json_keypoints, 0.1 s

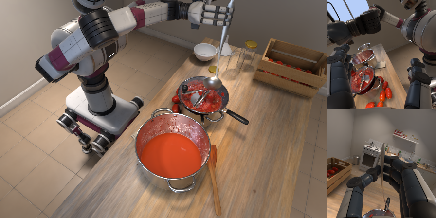R 692 179 494, 98 17 6, 14 -91 39, 0, tips 0 -7 144, 23 9 147, 0 7 146, -23 5 145. L 475 311 409, -15 -99 -7, -90 16 -41, 126, tips 0 76 145, 23 -74 147, 0 -74 147, -23 -74 147. Camera 874 -588 869, -32 55 -77, 86 52 1
{"right": {"points": [574.0, 158.0, 486.9, 690.5, 188.1, 490.2, 693.3, 169.9, 498.0], "thumb": [0.0, -7.3, 144.0], "index": [23.0, 9.0, 147.2], "middle": [0.0, 6.6, 146.0], "ring": [-23.0, 5.1, 144.9]}, "left": {"points": [493.0, 429.8, 417.1, 409.9, 323.3, 378.6, 540.8, 299.6, 439.0], "thumb": [0.0, 75.7, 144.9], "index": [23.0, -74.1, 146.5], "middle": [0.0, -74.1, 146.5], "ring": [-23.0, -74.1, 146.5]}}

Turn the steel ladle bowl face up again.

{"right": {"points": [587.1, 127.0, 504.0, 703.7, 156.8, 505.0, 706.8, 137.9, 510.6], "thumb": [0.0, 18.8, 127.9], "index": [23.0, -11.8, 136.4], "middle": [0.0, -9.2, 138.3], "ring": [-23.0, -10.0, 136.9]}, "left": {"points": [492.9, 429.4, 417.3, 409.8, 322.9, 378.7, 540.7, 299.2, 439.2]}}
